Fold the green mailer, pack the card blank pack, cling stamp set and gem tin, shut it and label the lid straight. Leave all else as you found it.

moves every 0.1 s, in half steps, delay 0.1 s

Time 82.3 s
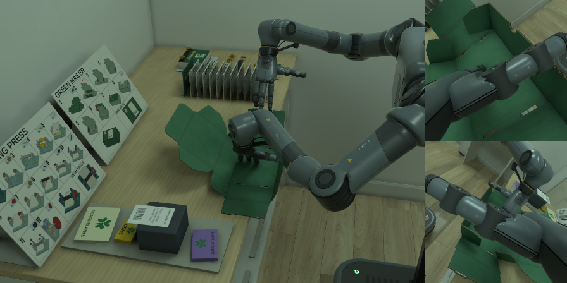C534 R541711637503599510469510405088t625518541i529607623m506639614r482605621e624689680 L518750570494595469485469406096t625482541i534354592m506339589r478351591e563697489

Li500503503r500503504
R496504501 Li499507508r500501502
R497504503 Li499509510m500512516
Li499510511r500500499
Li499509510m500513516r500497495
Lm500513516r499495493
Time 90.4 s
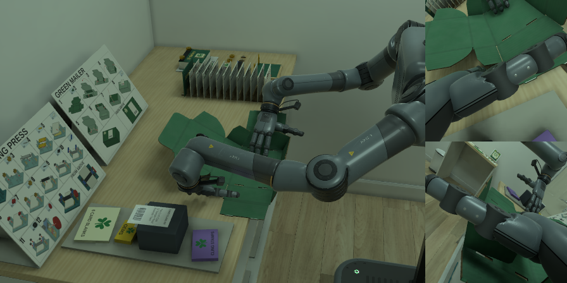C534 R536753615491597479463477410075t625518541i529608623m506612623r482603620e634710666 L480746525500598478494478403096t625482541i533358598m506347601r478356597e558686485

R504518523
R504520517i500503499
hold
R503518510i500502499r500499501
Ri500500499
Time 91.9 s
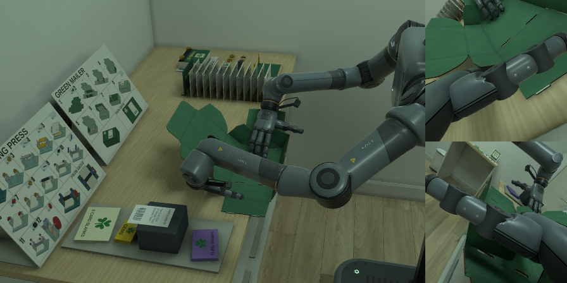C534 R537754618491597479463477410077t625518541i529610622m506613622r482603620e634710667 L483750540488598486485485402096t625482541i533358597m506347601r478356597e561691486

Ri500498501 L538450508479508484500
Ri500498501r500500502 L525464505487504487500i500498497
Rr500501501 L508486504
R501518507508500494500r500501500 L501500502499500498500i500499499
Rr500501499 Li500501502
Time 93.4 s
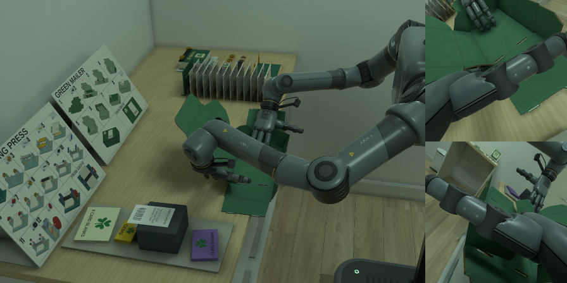C534 R537753618491597479463477410077t625518541i530611621m506612622r482604621e634710667 L489743540494597476480475405096t625482541i533356595m506347601r478356597e559687485

Ri499495502 Li501496493
Ri499494503 Li501496493
Ri499493503 Li501496493
Ri499492503 L503500503
L524492501
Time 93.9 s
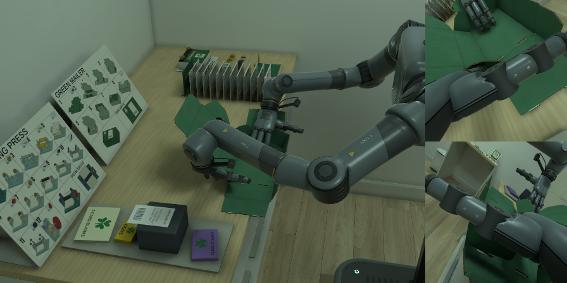C534 R537753618491597479463477410075t625518541i529607623m506612623r482604621e634710667 L489742540494597476480475405096t625482541i534354593m506347601r478356597e559687485

R504520507i499495502 L549482496502500499500i501496493
Ri500496501 L561480501i501496493
Ri500498501 L563486510i501496493
Ri500502499 L559496524i501496493
Ri501506498 L555504535
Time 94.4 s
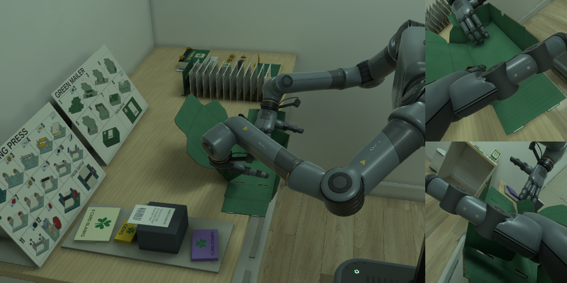C534 R537753618491597479463477410074t625518541i529606623m506611623r482604621e634710667 L505739542494597477480476405096t625482541i534352589m506348602r478356597e566689474

Ri501508497 L537512550i500501501m500499498
Ri501508497 L513520559i500503504m500499497
Ri501506497 L493532560i500503504
Ri500498501 L484538550m500499500
Ri500496502 L502506522m500500501
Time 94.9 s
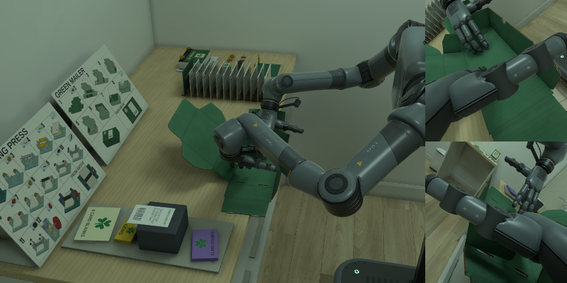C534 R537753618491597479463477410078t625518541i530613621m506613622r482605621e634710667 L508745555495597476480476405096t625482541i533357596m506346600r478356597e564693481

L529466494
Ri500498501r500500501 L543440474
Ri500498501r500499501 L541436465
Ri500497501r500499501 L526436450
Ri500496501 L513442429500500497500
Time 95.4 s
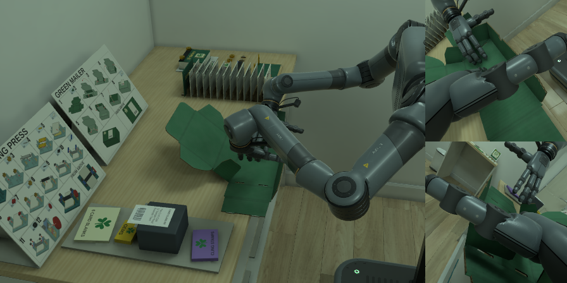C534 R537753618491597479463477410076t625518541i529610622m506613622r482605621e634710667 L517731548494597477480476405096t625482541i533357597m506347601r478356597e569689471

Ri500496501r500498500 L517472411
Ri500496502 L526506400503500497500
Ri499493503 L532524398503500497500
Rr500499499 L536526400503500497500e576462432
Ri499493502r500500499 L553532420
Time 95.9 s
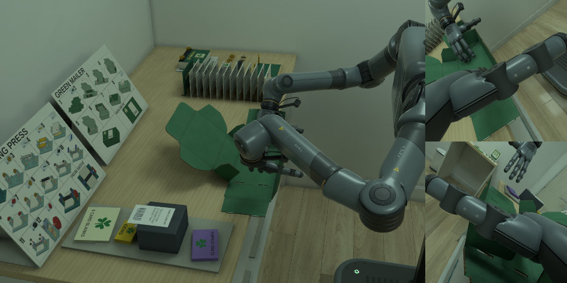C534 R537753618491597479463477410074t625518541i529607623m506612623r482603621e634710667 L525730523495598480479479404096t625482541i533357597m506347601r478356597e585681452

Ri500495502 L569542442
Ri500498501r500501500 L582550458
Ri500499501r500501501 L583550465
Ri500499500 L554532481
Ri500502499 L519512495
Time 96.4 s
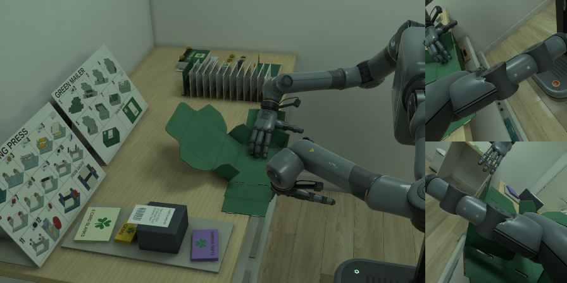C534 R537753618491597479463477410075t625518541i529607623m506612623r482605621e634710667 L543741511495598480479479404096t625482541i533357597m506347601r478356597e601673443

Ri500501500
Ri500496502
Ri499493503 L500502503
Ri499493503r500499500 L505510527499498498500
Rr500499499 L509520555497498500500
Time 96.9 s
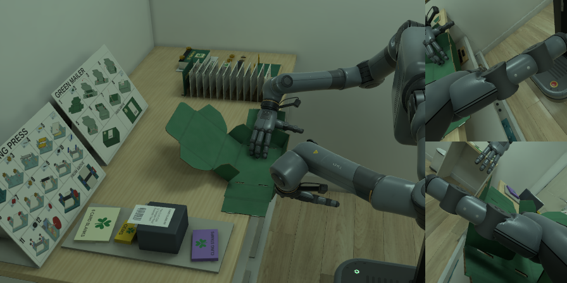C534 R537753618491597479463477410075t625518541i529607623m506612623r482605621e634710667 L544741511495598479479479404096t625482541i533357597m506347601r478356597e603672442

Ri500497501 L508522569496500501500
Ri500499500 L503518566496500501500
Ri500501500r500501501 L475504545
Rr500501501 L444490523
Ri500496502 L429484521
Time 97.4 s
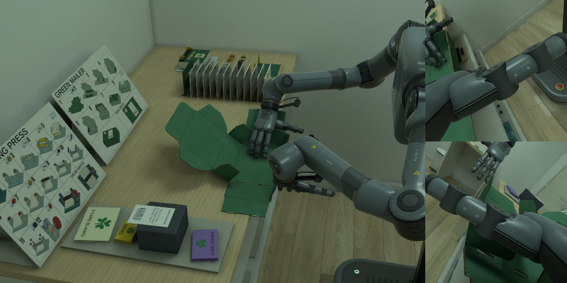C534 R537753618491597479463477410076t625518541i529609622m506612623r482605621e634710667 L543745525495597476480476405096t625482541i533357597m506347601r478356597e595682447

Ri499495502 L428484529
Ri499495502 L429486536
Ri500497501r500499499 L431490542
Ri500500499 L443496553r500498498
Ri500502499 L455502561
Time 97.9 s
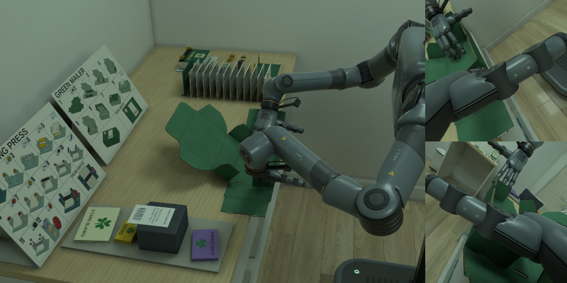C534 R537753618491597479463477410074t625518541i529607623m506612623r482604621e634710667 L523741536496597477480476405096t625482541i533357597m506348602r478355597e578689461

Ri500504499r500501500 L481506568m500498498r500500501
Ri501505498 L510508568r500501501
Ri501505497 L539514556500500500500i501495493
L553516539m500501501r500498497
Ri500499500 L524494519i501495493
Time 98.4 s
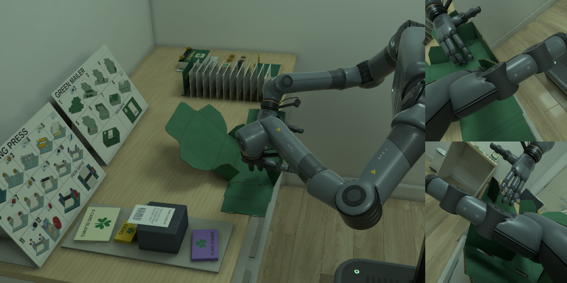C534 R537753618491597479463477410077t625518541i530611621m506613622r482605620e634710667 L526743550496597476480476405096t625482541i534356595m506346600r478358600e573694469

Ri500499500 L481464503i501495493
Ri500499500 L457448492i501496493
Ri500502499 L453446484i500499499
Ri501505498 L457442468i499505507r500497496
Ri501507496 L463440453i499506509
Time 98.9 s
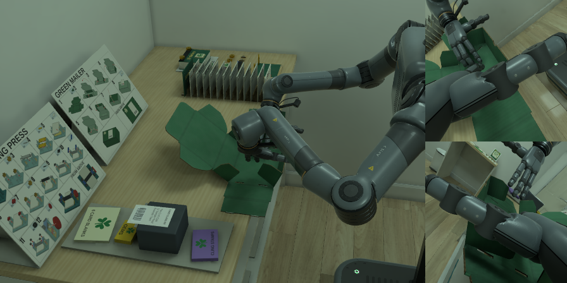C534 R537753618491597479463477410076t625518541i529609622m506612622r482605620e634710667 L521733549496597477480477405096t625482541i534351588m506347601r478356598e570691470

Ri501507496 L478460464
Ri500501500
Ri500498501 L497500500i500501500
Ri500497501 Li500499499
Ri500497501 Li500501500
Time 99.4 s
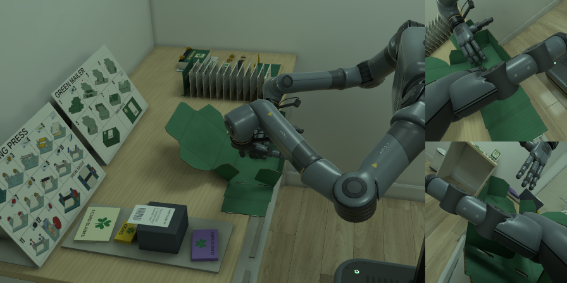C534 R537753618491597479463477410077t625518541i530611621m506613622r482605620e634710667 L517725543496597477480477405096t625482541i533357597m506347601r478355597e570686467

L497504497i500501500
Ri500496502 L505520465509502498500i500501501
Ri499493503 L511538426517504496500
Rr500500501 L517550405523504496500
Ri499491503 L520554408525504495500
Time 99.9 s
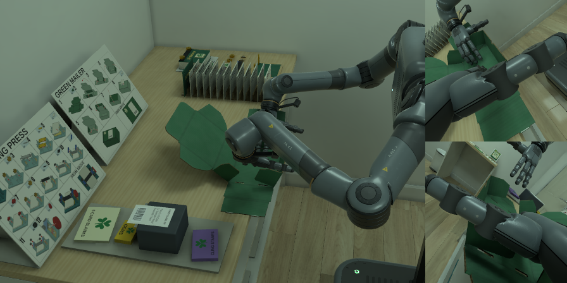C534 R537753618491597479463477410075t625518541i529608623m506612623r482605621e634710667 L520732530497599488477487403096t625482541i533357597m506347601r478355597e580687458

Ri499494502 L527564420526504494500
Ri500497501 L534572432528502493500
Ri500499501 L542576441528498493500
Ri500499500 L549576449526498494500
Ri500499500 L557574465523496494500
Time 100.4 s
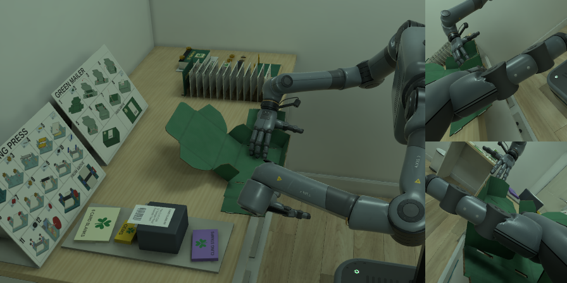C534 R537753618491597479463477410074t625518541i529607623m506612623r482605621e634710667 L530751512503599514476514404096t625482541i533357597m506347601r478355597e599691450

Ri500503499 L563572481520494493500
Ri501505498 L542584494512496495500
Ri501507497 L510594499
Rr500499499 L462566511
Ri500502499r500498499 L424522519
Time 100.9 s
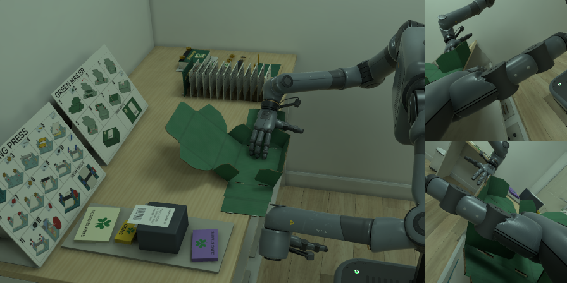C534 R537753618491597479463477410077t625518541i530612621m506612623r482605621e634710667 L538770510506597524480524405096t625482541i533357597m506347601r478355597e607698452

Ri500497501r500498499 L438478516
Ri500496502 L474450509
Rr500501501 L490436506497500503500r500497495
L484430508494504502500r499495493
Ri500498501 L470426514488504502500r500496494e473466489
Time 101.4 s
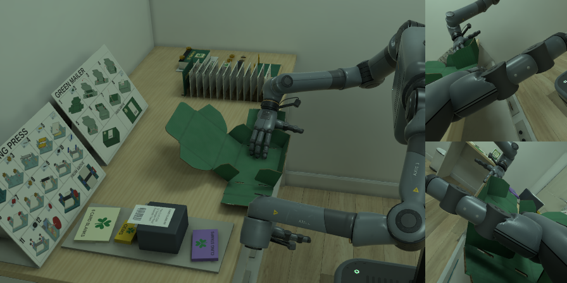C534 R537753618491597479463477410077t625518541i529610622m506613622r482604621e634710667 L527759513504598521478522405096t625482541i533357597m506347601r478354595e597698455

Ri500497501 L463422521481502503500r500496494
Ri500497501 L463422528473498505500m500499499r499496493
Ri500496501 L466422534468496506500m500498498
L466420547470496507500m500499499
Ri499492503r500500499 L467418557471498506500
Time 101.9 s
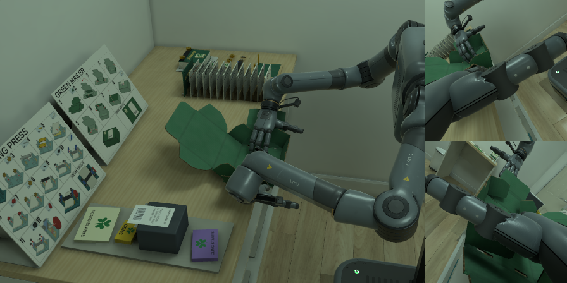C534 R537753618491597479462477410075t625518541i529608622m506612622r482604621e634710667 L519740519500600500478500402096t625482541i533357597m506346601r478352592e588689454

L470424561473500505500m500501501r499496493
Rr500501499 L477432566475500505500m500501501
Rr500501500 L487440568478500505500m500501501r499496493
L495448569484500506500m500500499r499496493
Ri500496502r500500501 L497470547491500502500m500499499r499496493
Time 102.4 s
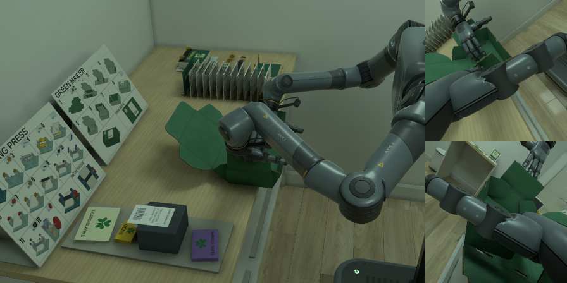C534 R537753618491597479462477410074t625518541i529607623m506612623r482605620e634710667 L514720537495597475480474405096t625482541i533357597m506348603r477350589e569683465

Ri500497501 L498490520
Ri500499501 Lm500498498r500499498
Ri500502499r500499500 Lm500498498r500503504
Ri500504498 Lm500497497r500504506
Ri500504498 L496502498
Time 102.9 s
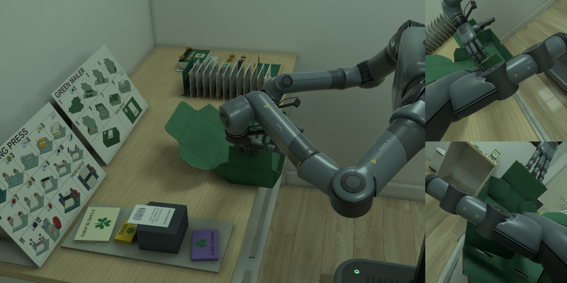C534 R537753618491597479462477410075t625518541i529608622m506612623r482605621e634710667 L514718539495596474480474406096t625482541i533357597m506347601r478352592e568682467

Ri500499501 L480502467504498499500
Ri500496502 L462502430512494498500m500498497r500500499
Ri500498501 L453506412514492498500m500496494
Rr500499500 L449512415513490497500m500495493
Ri500499500r500498501 L445530437512488498500
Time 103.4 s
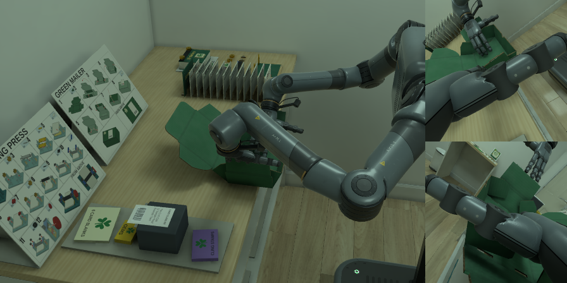C534 R537753618491597479462477410075t625518541i529608623m506612622r482605621e634710667 L505720522497598483485483403096t625482541i533357597m506343597r478356598e572681462

Rr500499500 L436550457510484499500m500500499
Ri500501499 L433562473507482499500m500504505
Ri500502499r500501500 L435564484507480499500m500506507
Ri501506497 L443566513507482502500
Ri501508497 L453570547507484502500
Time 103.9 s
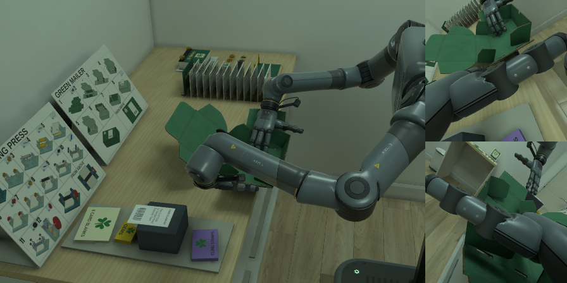C534 R537753618491597479463477410075t625518541i529608623m506612623r482605621e634710667 L489735517501600492501492400096t625482541i533357597m506347600r478356598e569687469

L461566569507488502500
Ri500504498r500499500 L470560577506490501500
Ri500497501r500498500 L488544588504494502500
Ri499495502r500498500 L504532601505498503500
Rr500498500 L512526605507500502500e496520532
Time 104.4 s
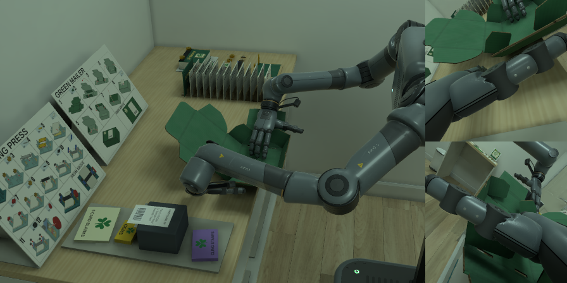C534 R537753618491597479463477410077t625518541i530611621m506612622r482604621e634710667 L484749538500600497508497400096t625482541i533357597m506347601r478356598e564694482

Ri500497501 L515524602506500501500
Ri500497501 L521508579500502500500
Rr500500501 L531492552496504501500
Ri499493503r500502500 L531482534496510501500m500499499
Ri499493503 L529478525494518499500t500496502i500497496
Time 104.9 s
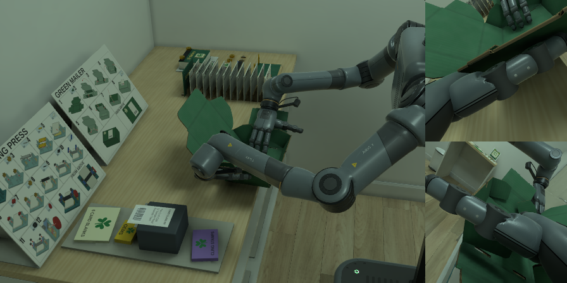C534 R536753618490597479462477410073t625518541i529607623m506609623r482604621e634710667 L490750555500600497506497400096t625482541i533360599m506347601r478356598e564697486

Ri499492503 L520478515496528501500t499493503i501494493
R505522503506498495500 L515478506498534501500t500497501i501493490
R501530502497498497500i500497501 L509484505500526500500t500502499i501493490
R500536500486498502500i500502499 L505490506t501504498i501496493
R499538498483500501500i501506498 Li501495493
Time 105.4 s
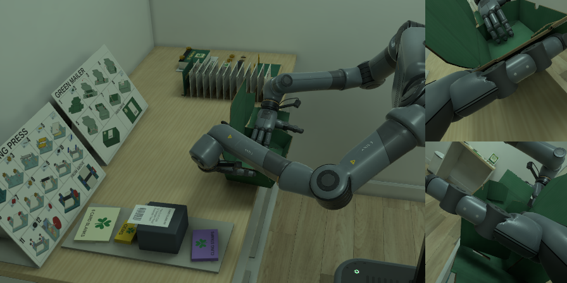C534 R537753618488596474464471411070t625518541i529603625m506607623r482605621e635711666 L493746556499600496487495401096t625479542i534355594m506347601r478356598e562694487

R496534493486500502500i501508497 Lt500504498i501495493
R494530490490494501500 Li501496493
R491530489494486499500i500503499 Lt500501500i500497495
R487530485497482500500i500499501 L497504497
R489530483497482500500 Lt500498501i500498497
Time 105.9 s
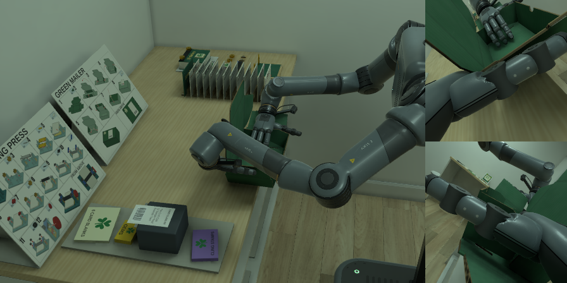C534 R534755615487589457474455414072t625518541i530611621m506602624r482605621e631713662 L494745556499600495486495401096t625484540i534351587m506347601r478356598e561694488

R494530490i500498501 Li500501501
R497530497501496494500 Li500503504
Li499507509
R500528500 L495502504i498512514
Li498512513
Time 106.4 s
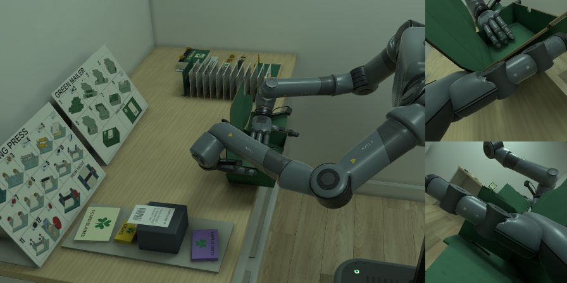C534 R533756614488589455480454414071t625518541i529609622m506602624r482605621e627713660 L494745556499600495486495401096t625482541i534356594m506347601r478356598e562694487

Lt500499500
L483506501499496498500t500500499i500498498
L474508503i501493494
L481508503t500501500i501493494
L490506501500498500500i500497496
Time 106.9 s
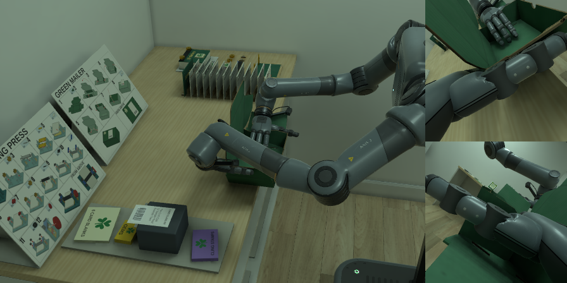C534 R533756614488589455480454414071t625518541i529609622m506602624r482605621e627713660 L491746556500600495488495401096t625482540i533358598m506347601r478356598e560693490

R502526499503502495500 Lt500498502
L497502500t499495503i500498496
Lt499494503i501496494
Lt499495503
R496502501500500500500 Lt499495502
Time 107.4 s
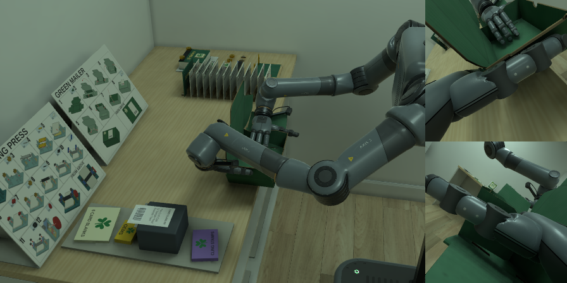C534 R533756614488589455480454414071t625518541i529609622m506602624r482605621e627713660 L491746556499600495489495401096t624477543i533358598m506347601r478356598e560694490

Lt499495503
Lt500497501
Lt500496501
Lt500498499
Lt500503496
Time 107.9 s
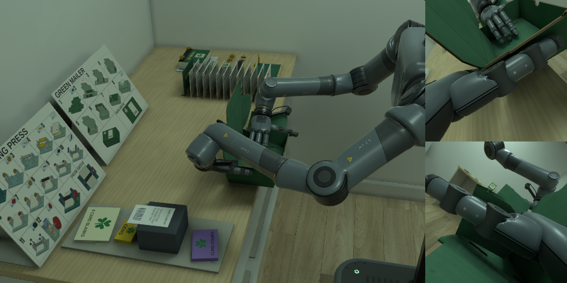C534 R533755614487588455480453414070t625518541i529609622m506600625r482605621e627713660 L491746556500600495489495401096t624472546i533357597m506347601r478356598e560694490

R503510500 Lt501508494
R507520502503502495500 L497502500t501511494
R513528503505502493500 L493502498500498500500t501508497
R511530501 L482502491500496500500
L472504476500492500500t500501501
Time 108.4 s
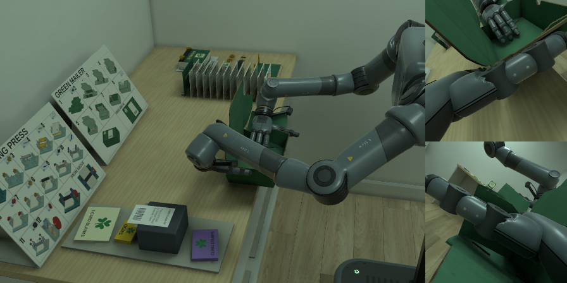C534 R534756614487589456478454414072t625518541i529609622m506605624r482605621e629713661 L489746556499600495490495401096t625483540i533357597m506347601r478356598e560693490

L472504445499492498500
L475500414499492498500t500499501
L476498400500492500500
L478498401500494500500
L478498401498494501500
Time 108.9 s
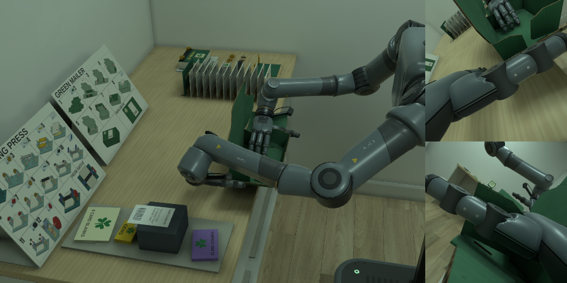C534 R534756614486589456479454414072t625518541i529609622m506605624r482605621e629713661 L484745537500600495496495400096t625482541i533357597m506347601r478356597e561691485

R503524500504498492500 L479498413500494500500
L486500446499496498500
hold
L496502501
hold
